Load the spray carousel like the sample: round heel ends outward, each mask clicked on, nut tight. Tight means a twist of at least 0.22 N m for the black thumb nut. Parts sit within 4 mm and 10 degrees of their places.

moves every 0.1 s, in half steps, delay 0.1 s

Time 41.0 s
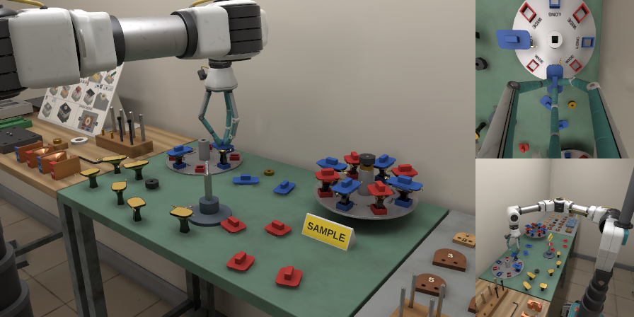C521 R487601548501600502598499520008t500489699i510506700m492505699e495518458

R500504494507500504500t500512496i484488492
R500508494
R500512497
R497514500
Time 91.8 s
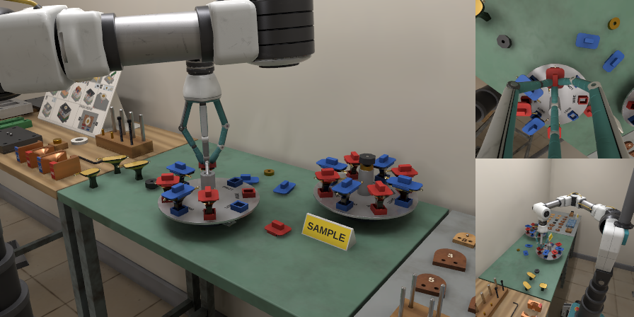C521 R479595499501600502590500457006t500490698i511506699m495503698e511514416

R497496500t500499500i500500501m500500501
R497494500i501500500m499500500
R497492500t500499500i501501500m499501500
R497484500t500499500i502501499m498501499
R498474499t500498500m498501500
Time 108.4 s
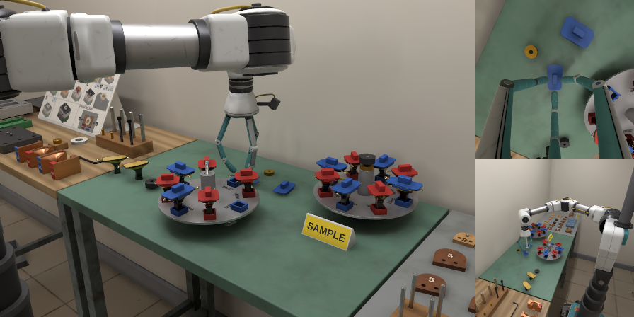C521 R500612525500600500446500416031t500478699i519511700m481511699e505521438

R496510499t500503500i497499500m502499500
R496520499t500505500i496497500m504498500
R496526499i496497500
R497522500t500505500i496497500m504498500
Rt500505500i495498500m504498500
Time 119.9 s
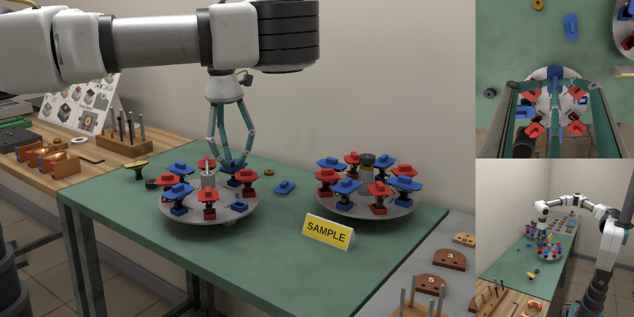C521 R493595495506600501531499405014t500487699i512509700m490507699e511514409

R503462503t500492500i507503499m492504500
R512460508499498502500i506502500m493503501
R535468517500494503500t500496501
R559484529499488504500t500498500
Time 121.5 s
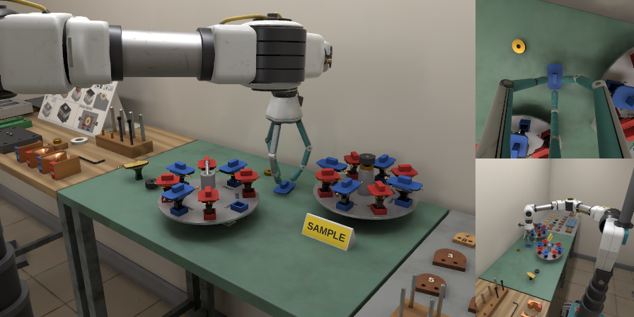C521 R524612511500600500549500413032t500478699i519511700m481511699e509524424

hold
R497498500
R497500500t500502500i497498500m502499500
R497510500t500504500i495497500m504498500
R496520499t500504500i495497500m504498500
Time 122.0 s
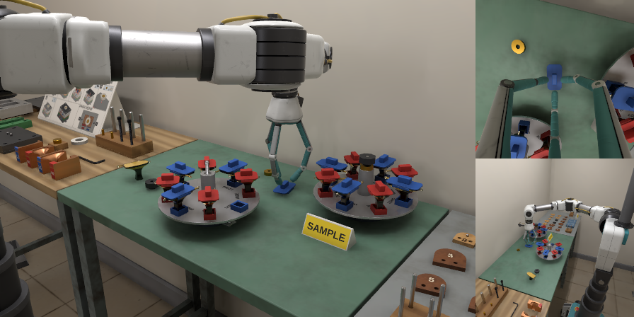C521 R525612511500600500549500413029t500479699i518510700m482510699e509524424

R496524499t500504500i495497500m504498500
R496520499t500504500i495497500m504497500
R497512500t500504500i495497500m504497500
Rt500504500i495497500m504498500
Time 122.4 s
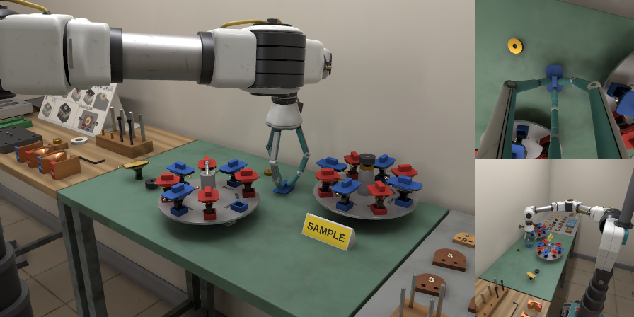C521 R524616510500600500549500413016t500485699i511506700m487507699e509526424

Rt500501500i499499500m504498500
Rt500499500m504498500
Rt500501500i497498499m502499500
Rt500508498i489494496m506496497
Rt500513495i483491493m512493494
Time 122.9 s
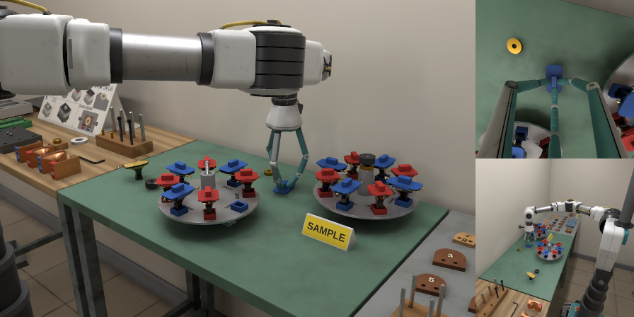C521 R525616510500600500549500413012t500485700i510506700m491505700e509526424

R496494502t500515494i481489491m516491492
R494474500t500513495i483488492
R489450504i483487492
R472428508500504500500t500510497i486488493m512494495
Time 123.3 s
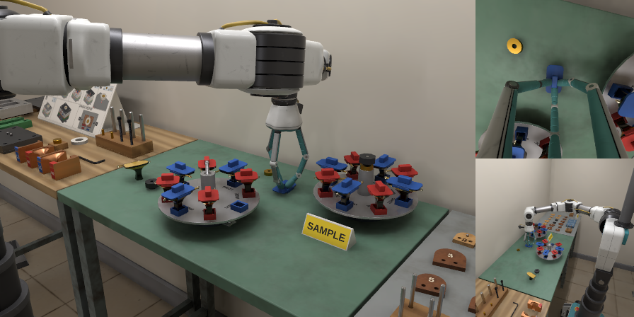C521 R524616511500600500549500413007t500488698i507506699m492504699e509526424

R450418512500510500500t500508498i489489495m510495497e502458504
R418422522500516500500
R393434530500520500500
R372452535501524498500
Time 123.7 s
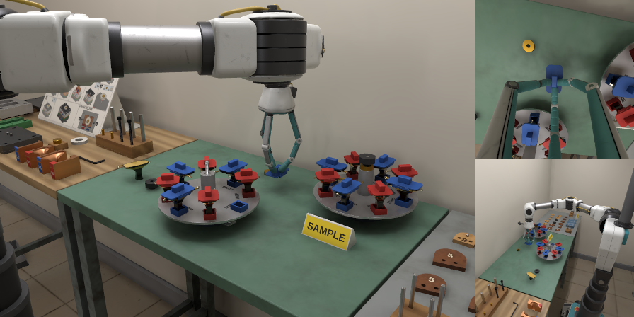C521 R519605512500600500546500411008t500487699i508505700m492504699e509520424

R362468538500526497500
R356482540500526497500t500510497i487489494m510495496
R356492540498528499500
R354498541500528500500t500511496m511495495
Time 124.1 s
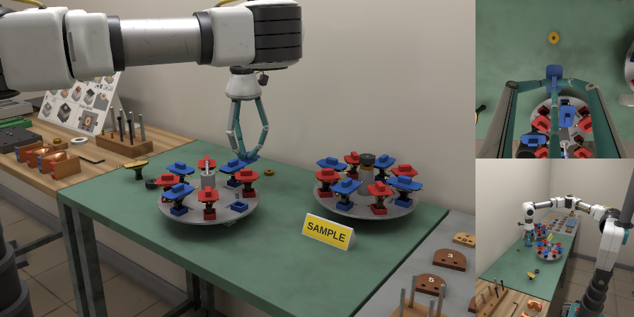C521 R499599518502600500534500406008t500487699i508505700m492504699e508517430

R354502541500528500500i487488493
R353504540501528498500i486488493
R353504540501528498500m511494495e464498582
R356504540501528498500t500511496i486487493m512494495
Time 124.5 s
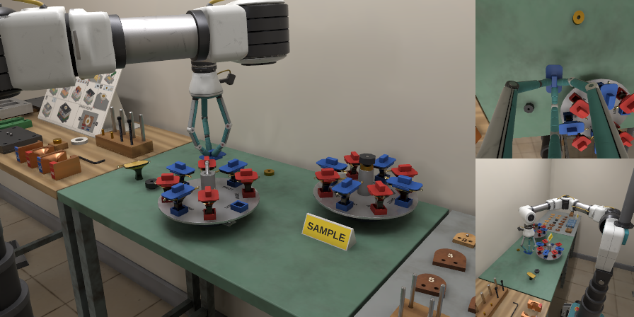C521 R477599524502600500520500402008t500487699i508505700m493504699e504517441

R361506539501526498500t500512496i485487493
R380506532500522500500
R405506524500518500500
R440504515t500513496i484486492m513493495
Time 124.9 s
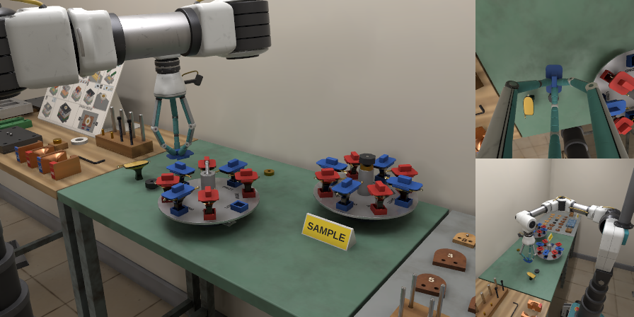C521 R456600531503600500506500400008t500487699i508505700m493504699e497516454

R467500508
Rm513493494
hold
hold
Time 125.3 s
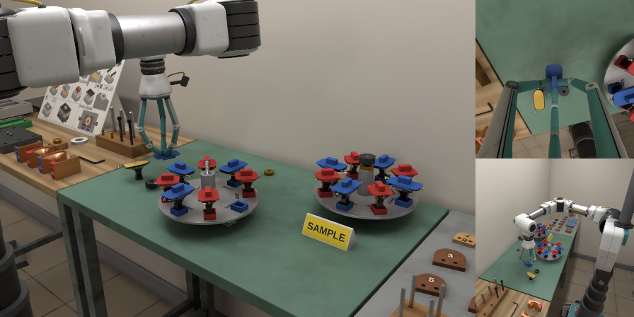C521 R448601532503600500501500400008t500487699i508505700m493504699e494517459

hold
R474502499500500497500
R448506500
R412510501501500496500
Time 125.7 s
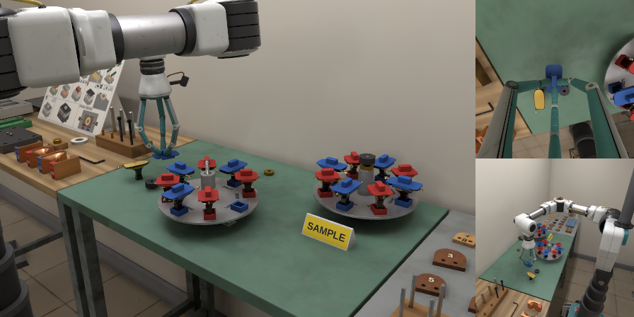C521 R448601532503600500501500400008t500487699i509505700m493504698e494517459

R391512501501500496500
R397514501i483485491m512493495
R418514501
R450512500501498498500
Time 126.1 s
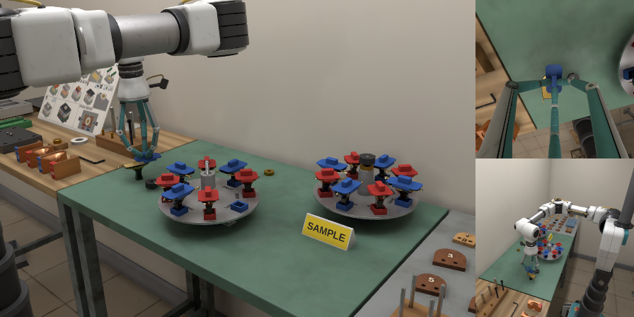C521 R434603533505600501501501400008t500487699i509504700m493504698e488518467

hold
hold
R496498499500500500500
R497498500
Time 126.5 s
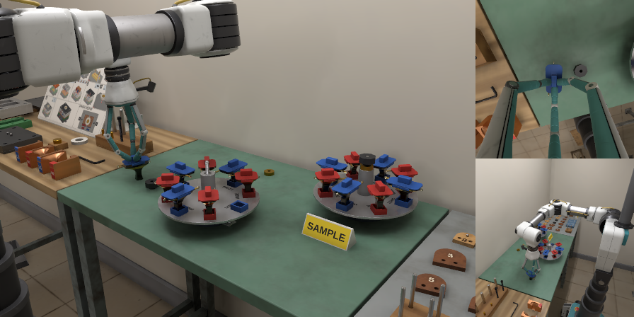C521 R428604533506600501501501400008t500487699i509504700m493504698e486518470

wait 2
R497500500
R499504502499502502500t501514495m511494495
R499508502
R499510502
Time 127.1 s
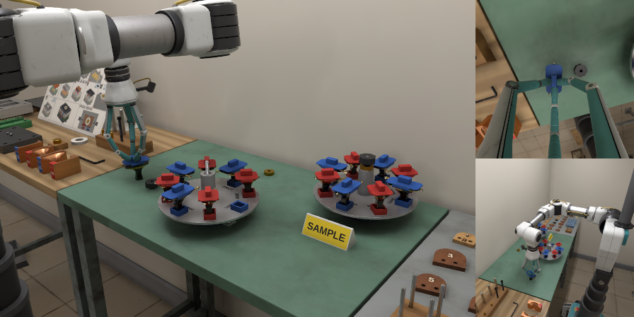C521 R428605533505600501501501400008t500487699i509504700m493504698e486519470

R497512500
R497514500
R497514500
R497518500
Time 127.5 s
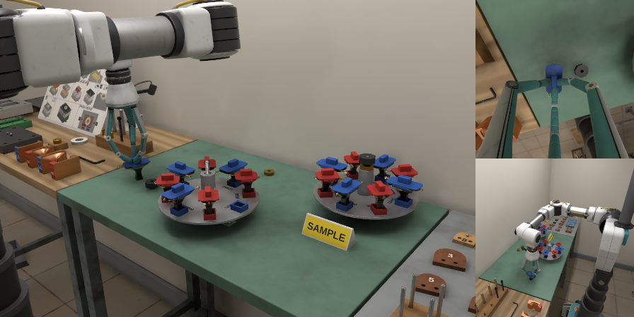C521 R428606533505600500500500400007t500487699i508504699m493504698e486520470

R497524500t501513496i484485492m510494496
R497528500
R497528500i482490493m515492494
hold
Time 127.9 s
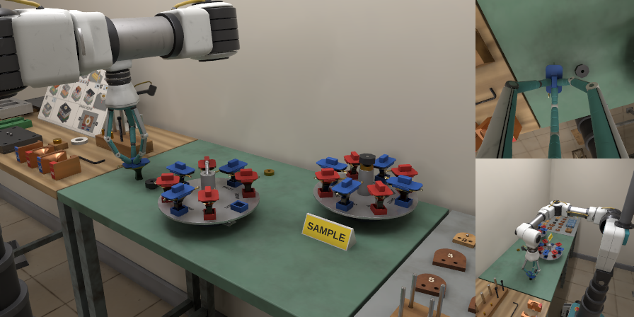C521 R428607533505600501500501400007t500488698i508505699m493504698e485520470

hold
R500500497
R502472494497502500500
R514434483497508500500
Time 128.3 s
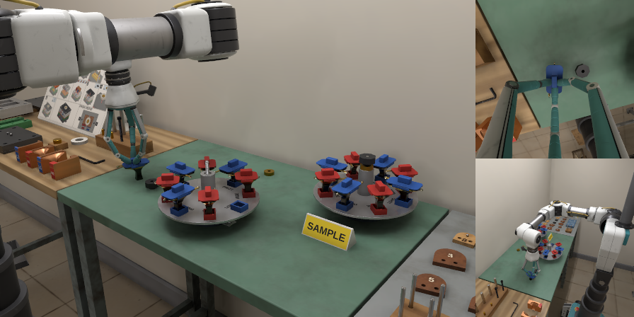C521 R428607533505600501500501400007t500488698i508505699m493504698e485520470

R529394469500516500500
R549378449500526500500
R563382433500534500500
R579398420498542499500
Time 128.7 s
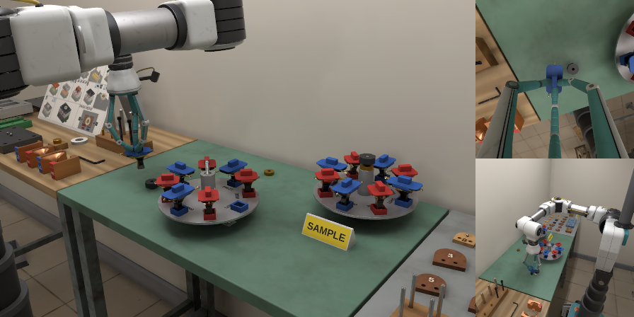C521 R432595529505600500494501400007t500488699i508506699m493504698e489514465

R585412413498548499500i483488492
R592426408498552499500e562456382
R593436403499552502500
R596446403499554502500
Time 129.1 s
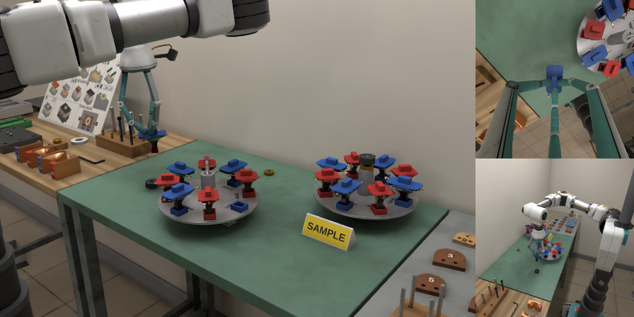C521 R445580517505600499470501405007t500488699i508506699m493504698e499506450

R596454403498554499500
R596460403498554499500
R595466405498552499500
R596472403498554499500
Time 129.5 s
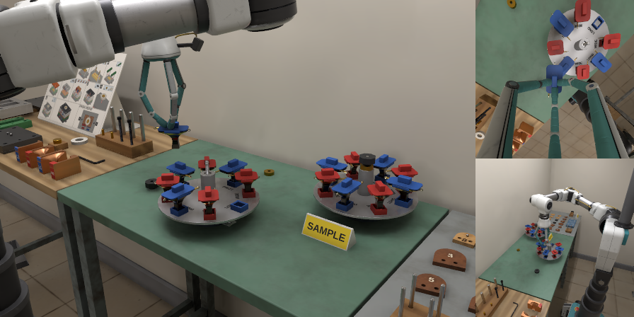C521 R460573501504600498444501417007t500488699i508506699m493504698e507502429

R596480403497554500500
R596490403497554500500
R596504403498552499500e505514365
R592524408498550499500i483487492e498522370
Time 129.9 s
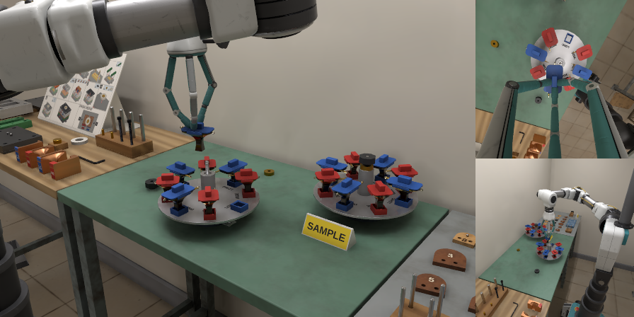C521 R476569486503600497423500436007t500488699i508506699m493504698e510503409

R585546413498548499500e494528381
R571574426500540500500
R554594443498532499500
R533598462
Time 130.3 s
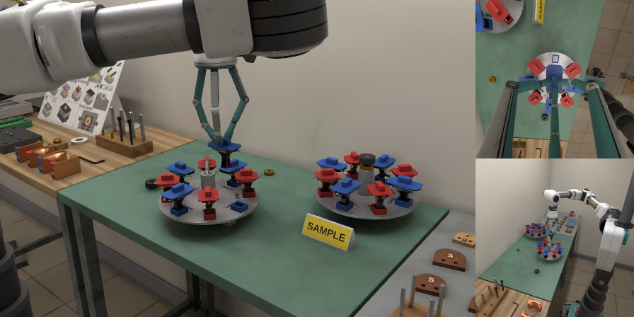C521 R490575473502600496409500458007t500488699i508505699m493504698e510506390

R516584482498510499500
R505556494
R500530497
hold
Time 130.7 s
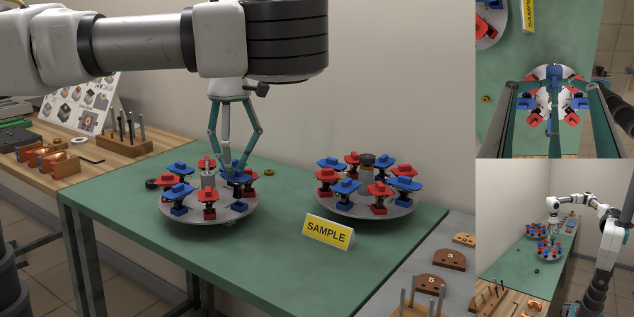C521 R494589468501600495406500466007t500488699i508505699m493504698e509512385

hold
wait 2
R499498502
R497502503500498497500
R499506504500496497500
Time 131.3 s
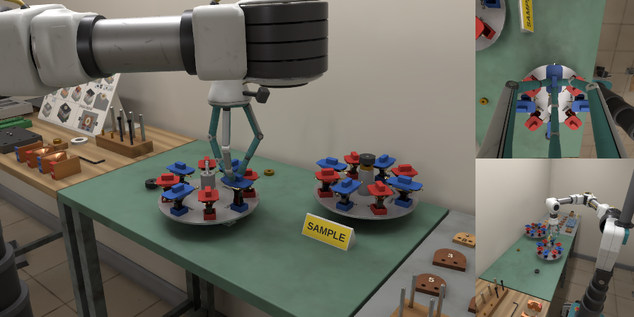C521 R495591468502600495406500466007t500488699i508505699m493504698e509513385

R497510503
R497512500
R497512500
R497514500
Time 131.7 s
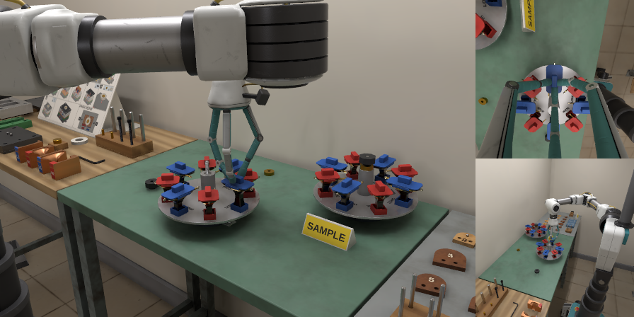C521 R495592468503600495406501465007t500488699i508505699m493504698e510514385

R497514500
R497512500
hold
Ri482487491m514493494
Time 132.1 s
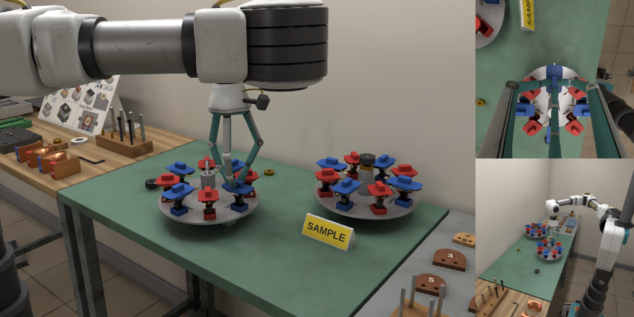C521 R495595468503600495406501465007t500488699i508505699m493504698e510515385

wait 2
R497498500t500506498i491493496m507496497
R497496500t500500501i500500501m501500500
R497494500t500499500i501500500m499500500
R497492500t500499500i501501500m499501500
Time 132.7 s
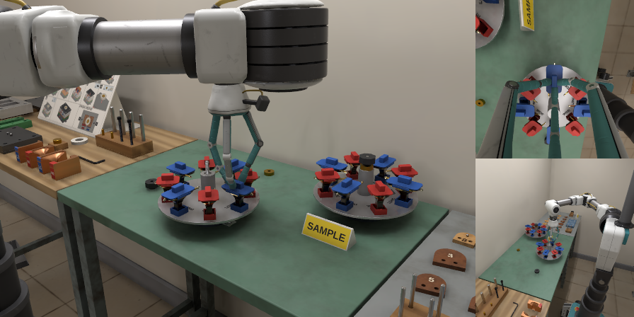C521 R495595468503600495406501465010t500486699i509506700m492505699e510515385

R497482500t500498499i501501499m498501500
R496472502t500498500i502501500m498501500
R499458507500498500500t500492500i509505500m491505500
R503452518500494500500t500487501i513507500m487507501
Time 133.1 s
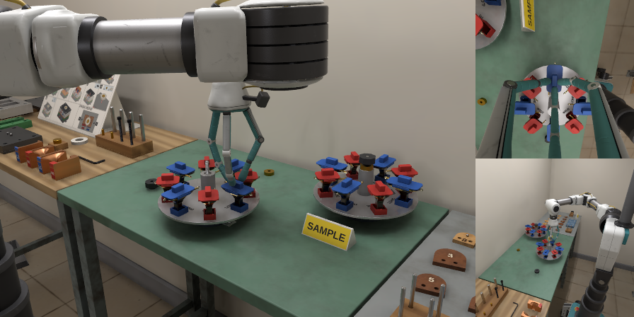C521 R495593468503600495406501465015t500484699i511508700m490506699e510514385

R512452544500484500500t500491501m489506501e505476531
R520460572502474501500t500496500i505502500
R529478601502462501500m498502500
R536494621502454501500m499501500
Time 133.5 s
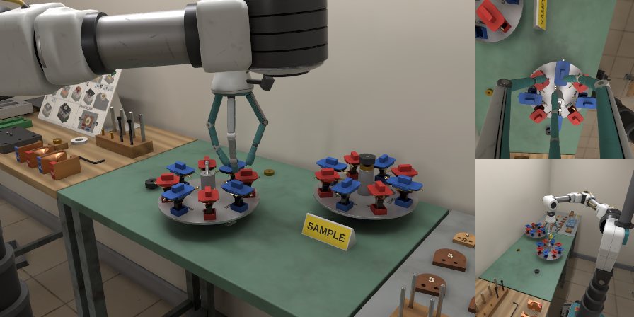C521 R497586475503600496410500457041t500473700i523514700m477513699e510511390

R540510632503450500500
R542522636504450501500
R542530636504450501500
R543536634503448503500
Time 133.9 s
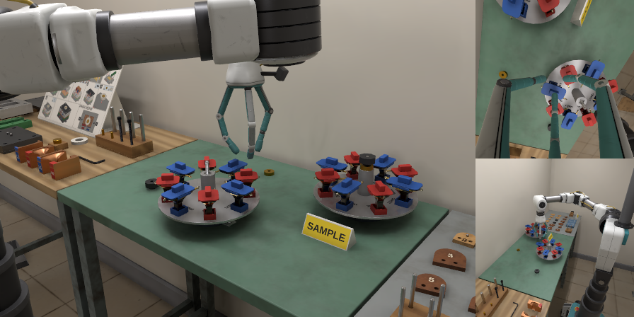C521 R504588495502600497424500435041t500473699i523514700m477514699e511511407

R543542634504448501500
R542546633504448501500
R540554632504450501500
R540562626503452500500
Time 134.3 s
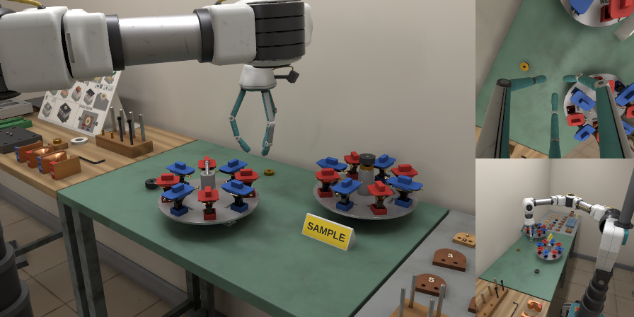C521 R511594516501600498445499417041t500473699i523514700m477514699e509515426

R536574615503456500500
R529582598503464500500
R519582567503474500500
R510572540503484500500
